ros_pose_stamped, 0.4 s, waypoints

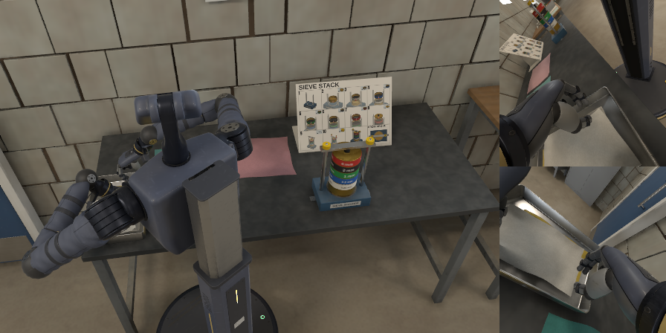R 497 -22 74, 1 2 -100, 56 83 3, 23, tips 15 28 124, 23 65 125, 6 66 125, -10 40 66, -21 39 59. L 325 84 74, -1 -2 -100, 56 83 -2, 24, tips 15 -28 124, 24 -65 126, 6 -69 126, -10 -40 66, -21 -39 59. Base. Camera -784 448 1324, 55 -47 -69, -67 -74 -3
right_pose: {position: {x: 0.4969, y: -0.0224, z: 0.0737}, orientation: {x: 0.294, y: 0.956, z: 0.013, w: 0.003}}
right_gripper: {position: 0.0228}
right_thumb: {thumb_x: 0.0147, thumb_y: 0.0277, thumb_z: 0.1241}
right_index: {index_x: 0.0233, index_y: 0.0654, index_z: 0.1253}
right_middle: {middle_x: 0.0064, middle_y: 0.0657, middle_z: 0.1251}
right_ring: {ring_x: -0.0099, ring_y: 0.0402, ring_z: 0.0661}
right_little: {little_x: -0.0215, little_y: 0.0391, little_z: 0.0593}
left_pose: {position: {x: 0.3251, y: 0.0840, z: 0.0738}, orientation: {x: -0.295, y: -0.955, z: 0.012, w: 0.002}}
left_gripper: {position: 0.0244}
left_thumb: {thumb_x: 0.0147, thumb_y: -0.0279, thumb_z: 0.1244}
left_index: {index_x: 0.0240, index_y: -0.0654, index_z: 0.1256}
left_middle: {middle_x: 0.0062, middle_y: -0.0692, middle_z: 0.1263}
left_ring: {ring_x: -0.0101, ring_y: -0.0400, ring_z: 0.0663}
left_little: {little_x: -0.0211, little_y: -0.0393, little_z: 0.0593}
base: {forward: 0.0000, left: 0.0000, turn_left: 0.000}

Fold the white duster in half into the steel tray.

right_pose: {position: {x: 0.4971, y: -0.0227, z: 0.1372}, orientation: {x: 0.294, y: 0.956, z: 0.013, w: 0.003}}
right_gripper: {position: 0.0227}
right_thumb: {thumb_x: 0.0147, thumb_y: 0.0279, thumb_z: 0.1241}
right_middle: {middle_x: 0.0064, middle_y: 0.0660, middle_z: 0.1257}
right_ring: {ring_x: -0.0099, ring_y: 0.0399, ring_z: 0.0657}
right_little: {little_x: -0.0210, little_y: 0.0389, little_z: 0.0590}
left_pose: {position: {x: 0.3255, y: 0.0844, z: 0.1367}, orientation: {x: -0.295, y: -0.955, z: 0.011, w: 0.003}}
left_gripper: {position: 0.0227}
left_thumb: {thumb_x: 0.0151, thumb_y: -0.0277, thumb_z: 0.1248}
left_index: {index_x: 0.0241, index_y: -0.0660, index_z: 0.1248}
left_middle: {middle_x: 0.0063, middle_y: -0.0657, middle_z: 0.1253}
left_ring: {ring_x: -0.0101, ring_y: -0.0399, ring_z: 0.0664}
left_little: {little_x: -0.0216, little_y: -0.0394, little_z: 0.0589}
base: {forward: 0.0000, left: 0.0000, turn_left: 0.001}
